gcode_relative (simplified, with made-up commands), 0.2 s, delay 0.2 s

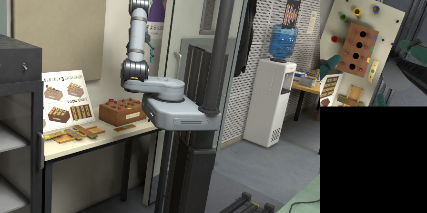R 87 -427 347, -17 -20 -96, -98 -5 19, 128. Base. Camera 570 1341 690, -32 -90 -30, -95 30 12

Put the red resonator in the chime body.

M100 (base) -12.9 -5.4 4.4
